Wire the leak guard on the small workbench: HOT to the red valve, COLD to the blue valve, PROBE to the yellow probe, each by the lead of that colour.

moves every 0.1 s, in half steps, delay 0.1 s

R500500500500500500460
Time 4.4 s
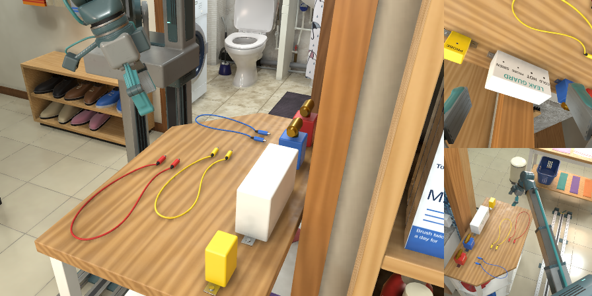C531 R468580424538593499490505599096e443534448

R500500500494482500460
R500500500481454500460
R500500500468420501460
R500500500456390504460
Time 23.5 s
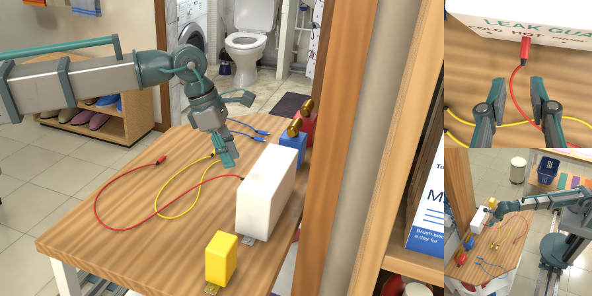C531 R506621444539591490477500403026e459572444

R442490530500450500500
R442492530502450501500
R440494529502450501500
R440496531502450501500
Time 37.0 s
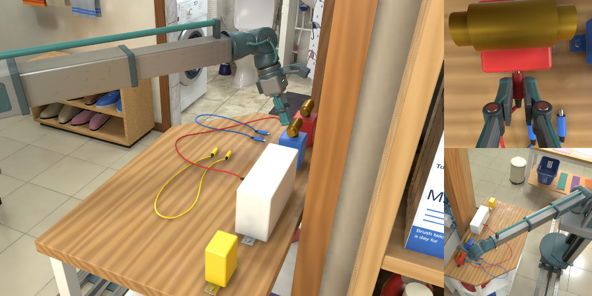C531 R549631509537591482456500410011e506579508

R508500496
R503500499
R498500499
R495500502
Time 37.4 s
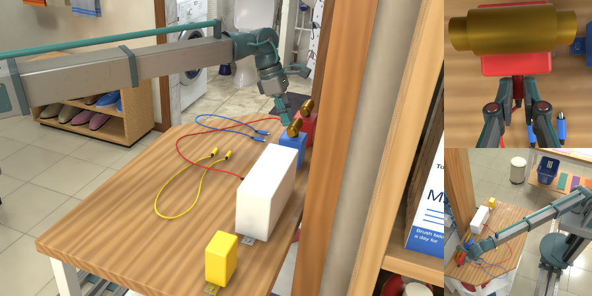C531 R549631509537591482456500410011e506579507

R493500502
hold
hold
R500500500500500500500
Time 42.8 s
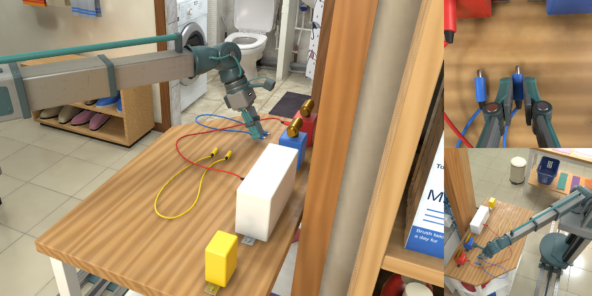C531 R528636502541589481458500409011e482587501

R463426408
R453442389
R447462377498500499500
R444478373
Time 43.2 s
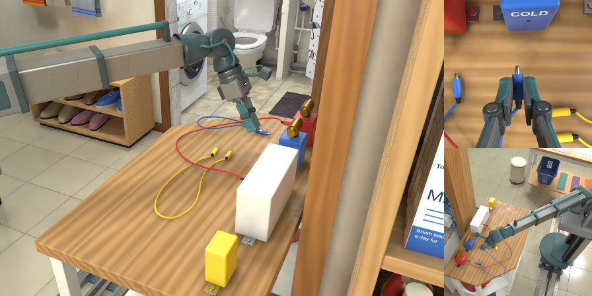C531 R522625488541589482459501409011e477576490

R446494368
R450506367498502499500
R468524371
R487538383
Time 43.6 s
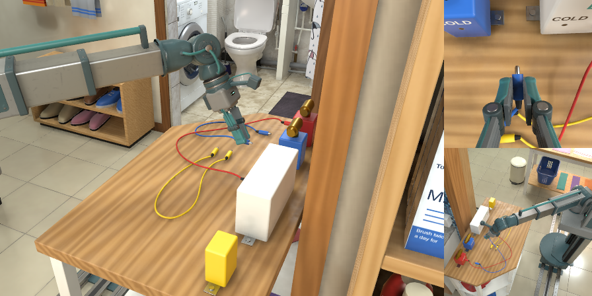C531 R514624467542589481458500409011e468575471

R512542409
R527536437
R526524465
hold
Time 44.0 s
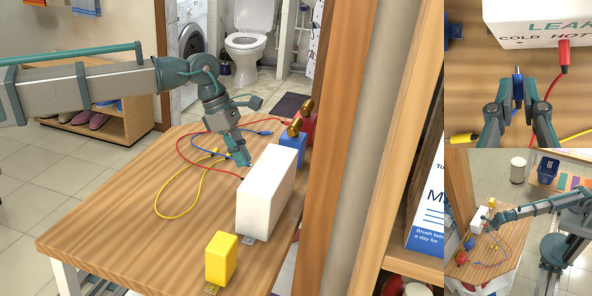C531 R515630453542589481458500409011e467580458

hold
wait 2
R502500501
R507500498
R512500496
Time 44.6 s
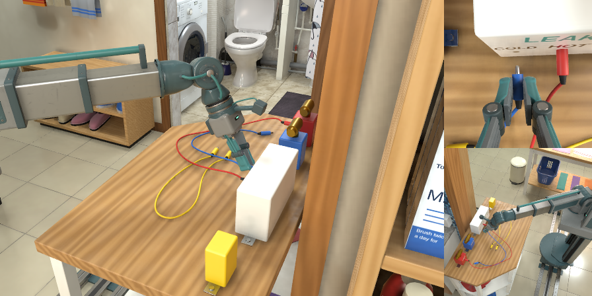C531 R517631452542589480458500409011e469581456

R515500495
R515500493
R513500494
R513500492
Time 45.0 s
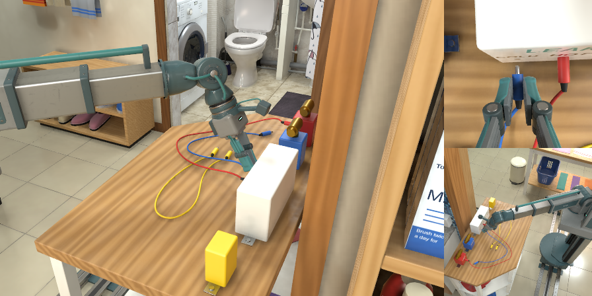C531 R519631451542589480458500409011e470581456

R513500492
R515500493
R515500493
R517500493
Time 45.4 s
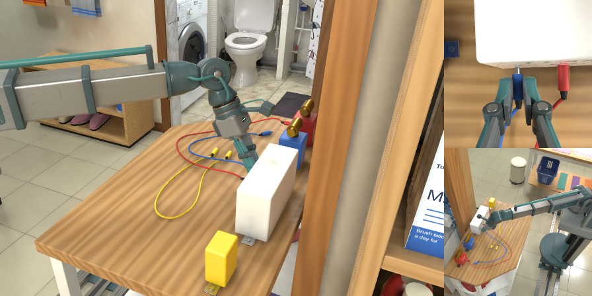C531 R521631450541589480458500409011e472581455

R518500492
R520500490
R522502491
R522502491
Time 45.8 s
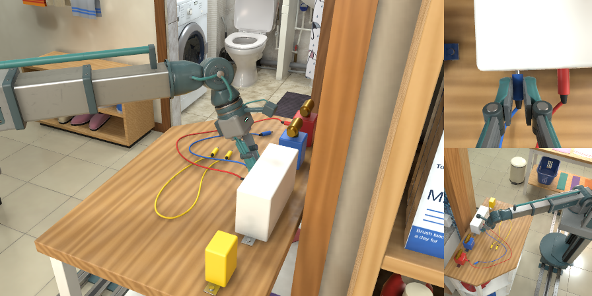C531 R522630450540589481458500409011e474581454

R515502495
R510500497
R504500499
R500500500
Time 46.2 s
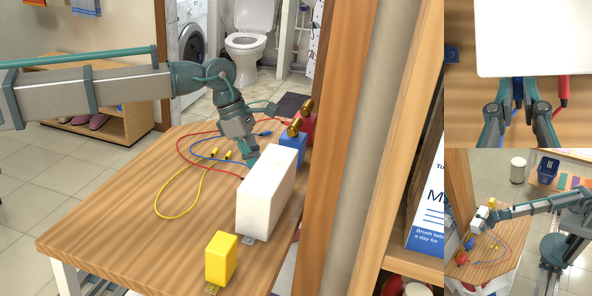C531 R522630449540589481458500409011e475581454

R497500503
R495500502
hold
hold
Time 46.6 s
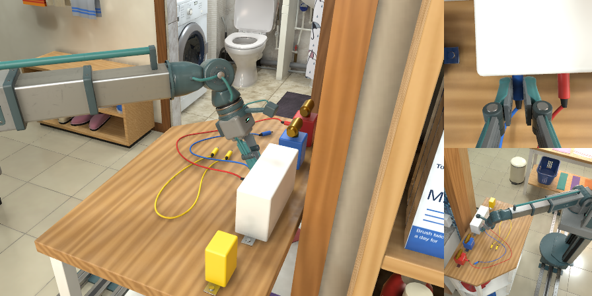C531 R522631449542589480458500409011e474581454

R496500501500500500515
hold
hold
hold
hold
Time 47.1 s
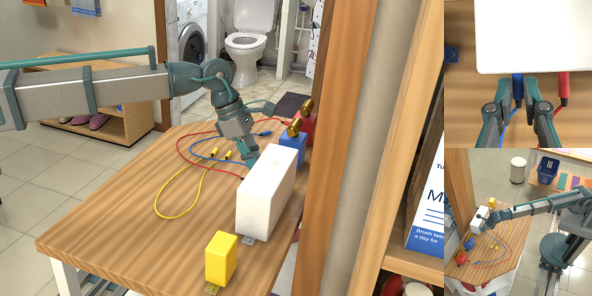C531 R522631450542588480458500409018e473581454

hold
R496488505
R486468514500498500500
R483452536500490500500
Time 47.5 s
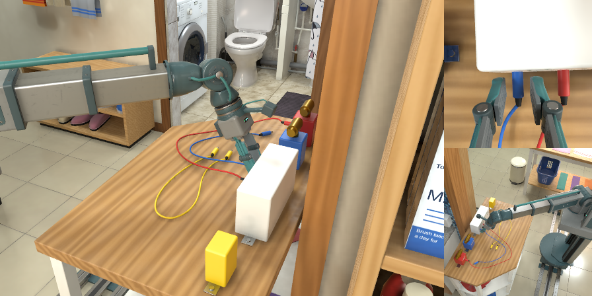C531 R522630450542589480458500409026e473581454

R486444567502478501500
R496450592502464501500
R507464609500454500500
R514474614500450500500
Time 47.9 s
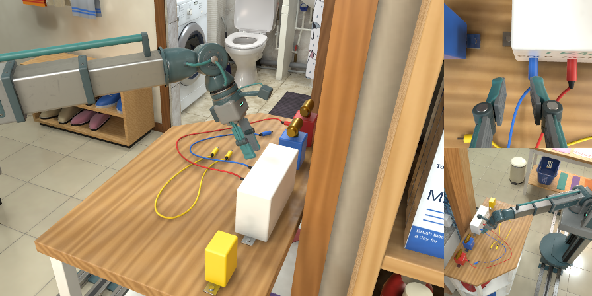C531 R519623458543589485466500406026e471574459

R519486618500448500500
R522492616500448500500
R524498617500448500500
R526506616502448501500
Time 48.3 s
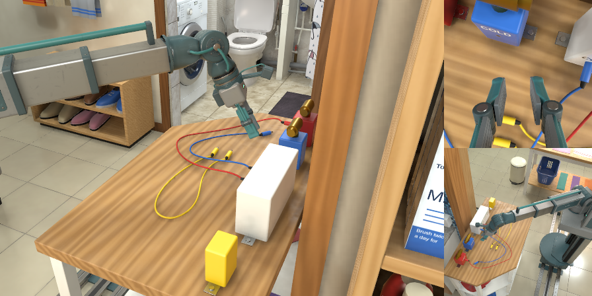C531 R522619476546589497493500400026e472571469

R526514616502448501500
R528526612502448501500
R530538606500448500500
R529550589500454500500
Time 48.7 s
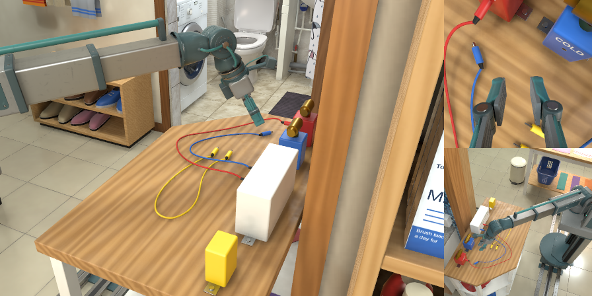C531 R526621494545589510521500402026e477572479

R527558567500466500500
R519552541500480500500
R510534520
R505516508
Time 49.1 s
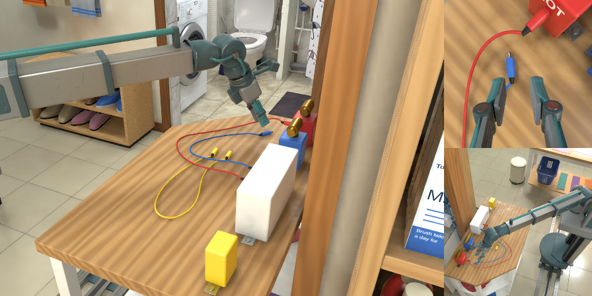C531 R530629506542589518541500409026e483579485

R501506503502498501500
R500502500
hold
hold
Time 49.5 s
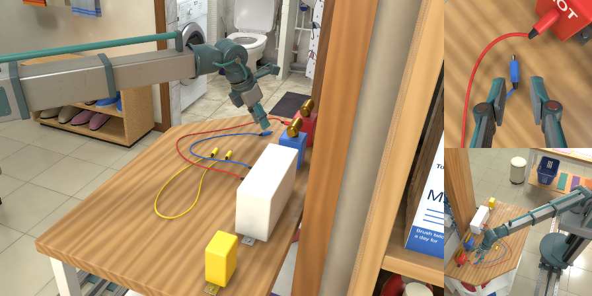C531 R531631507541589520543500410026e484581486

R503512503
R507526509
R514540514498500499500
R516544514
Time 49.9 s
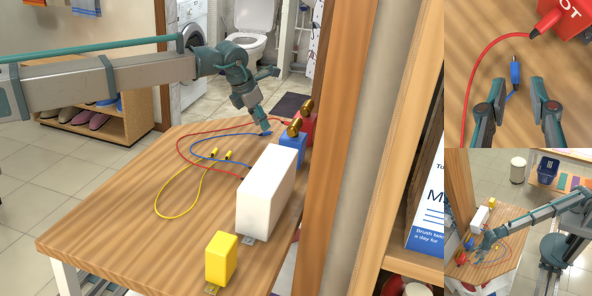C531 R531633508541589520543501410026e485582486

R517540512
R512532509
R509520505
hold
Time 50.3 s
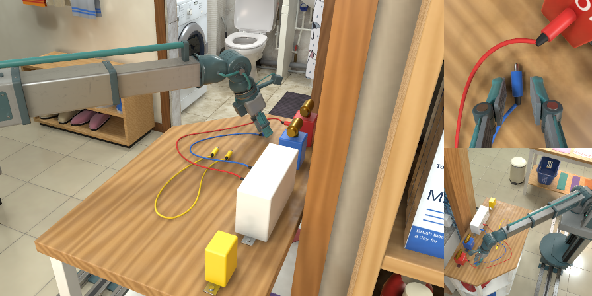C531 R534640510541589519543500410026e487588488

hold
R500500500500500500474
hold
hold
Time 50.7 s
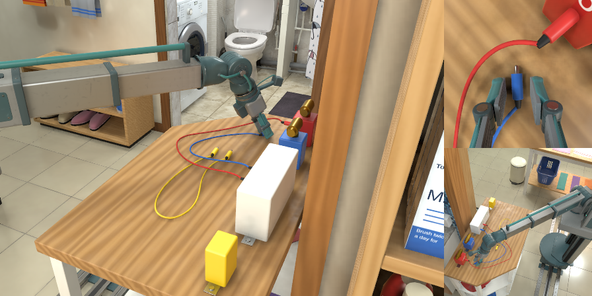C531 R534640510541589519543500410025e487589488

hold
hold
hold
hold
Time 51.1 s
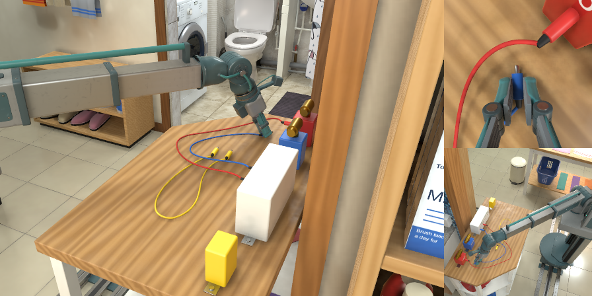C531 R534640510541589519543500410011e487589488

hold
R499478497500504500500
R498456493500510500500
R497440486500522500500
R495440479500534500500
R492446469500544500500
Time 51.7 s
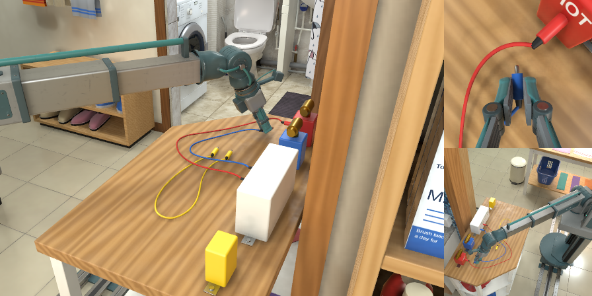C531 R534634508542589517537500407011e486583489

R488454462500548500500
R483464453500550500500
R480474448500550500500
R477482445500550500500
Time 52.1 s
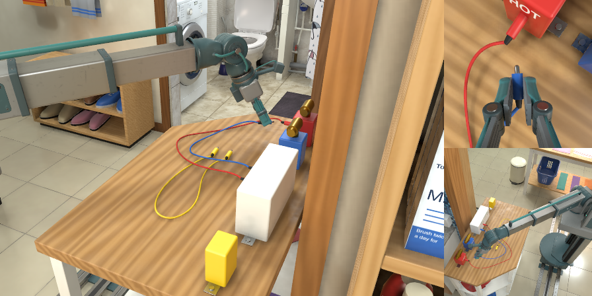C531 R532628504545589507516500401011e484578489

R477490441500550500500
R479498439500550500500
R482506438498550499500
R489514441498550499500
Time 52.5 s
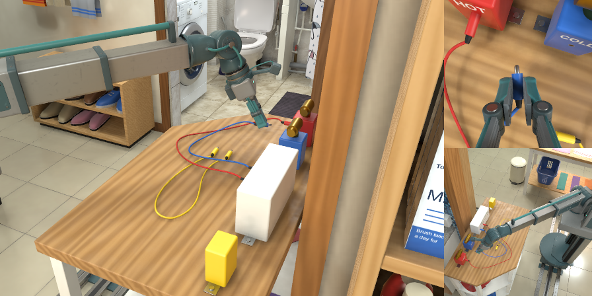C531 R529625495545589495488500401011e480576487

R499522444498548499500
R513528452500540500500
R525528460500528500500
R524520475
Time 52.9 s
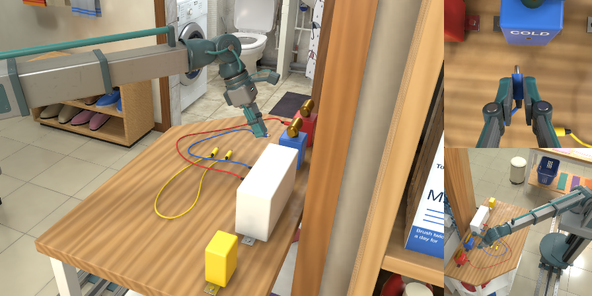C531 R528628486542589483463500407011e481579485

hold
hold
hold
hold
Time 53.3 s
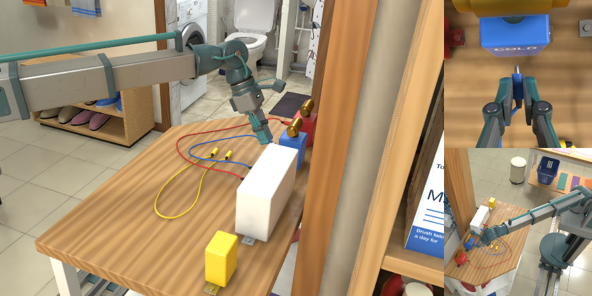C531 R531631482541589480457500410011e484581484

R503500499
R505500498500502500500
R510502495
R513502494
R515502493
R515500493
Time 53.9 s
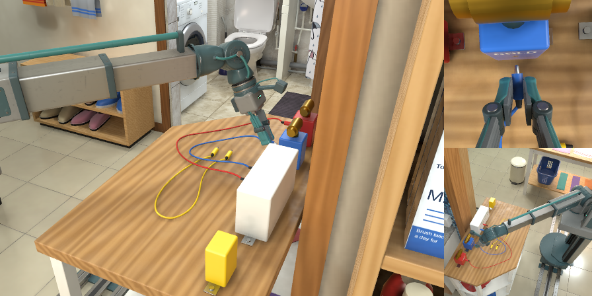C531 R532631482541589480457500410011e486581483

R515500493
R513500492
R513500492
R515500493
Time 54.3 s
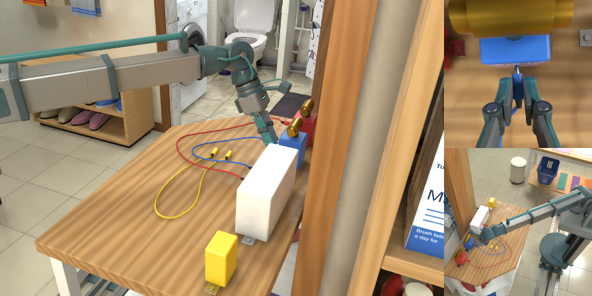C531 R534631481541589480457500410011e488581483

R518500492
R520500490
R521500489499500497500
R521500489
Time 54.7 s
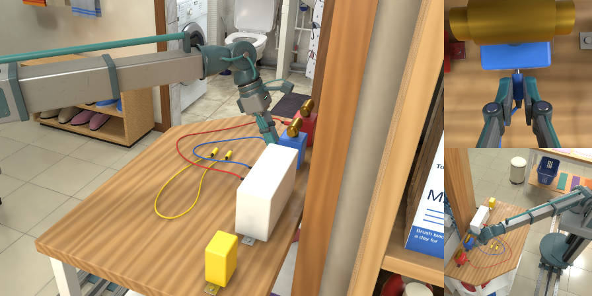C531 R535631481540590480457500410011e489581482

hold
R510500495
R506500496
R501500498
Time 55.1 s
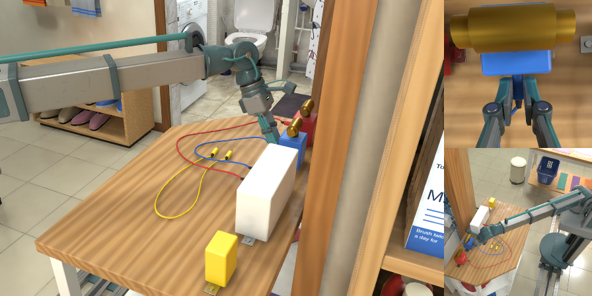C531 R536631480540590481457500410011e490581482

R497500501
R496500501
R494500500
hold
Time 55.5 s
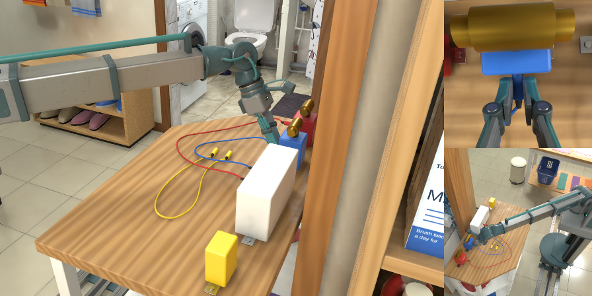C531 R536631480541589480457500410011e489581482

hold
R500500500500500500500
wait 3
R499500502500500500515
hold
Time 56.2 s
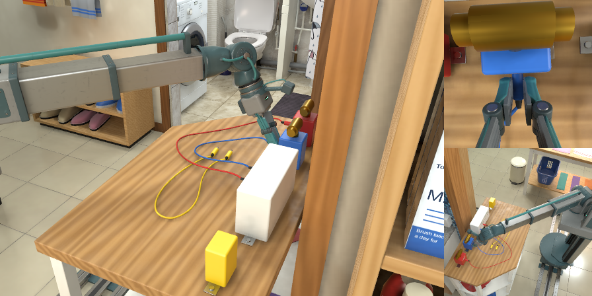C531 R536631480542589480457500410011e489581482

hold
hold
hold
hold
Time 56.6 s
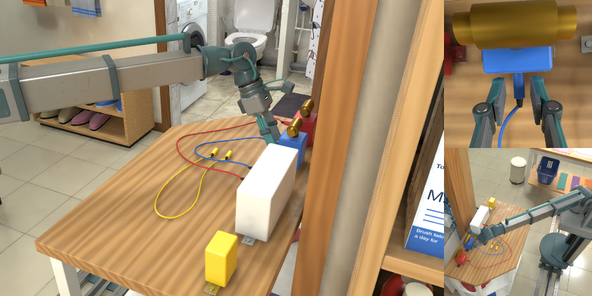C531 R536631480542589480457500410026e489581482

R496494499
R484476503500498500500
R473462505500492500500
R466456507500478500500
R466462505500464500500
